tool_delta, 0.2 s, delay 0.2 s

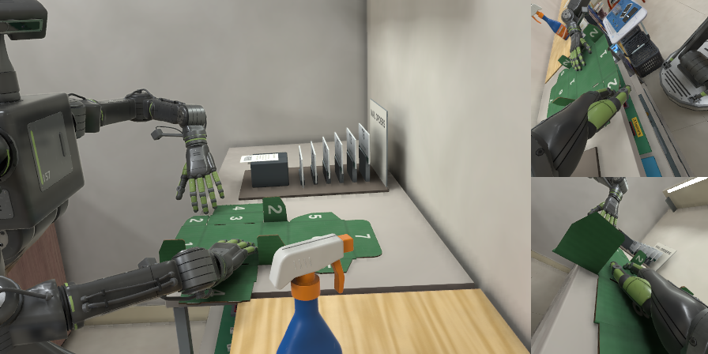R -114 492 888, 10 89 45, 23 -46 86, 31, tips 66 90 85, 32 132 108, 5 141 114, -22 133 109, -47 111 95. L -208 426 1254, 6 98 20, -14 -19 97, 21, tips 69 -87 87, 30 -119 116, 5 -128 122, -19 -120 117, -43 -101 102. Base. Camera 1272, -2 29 96, 100 7 0

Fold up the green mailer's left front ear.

R500490513506499500501t498494508i500499501m500491506r500494504l500500500 L498498502500500500499t500500500i500500500m500500500r500500500l500500500 B500500500
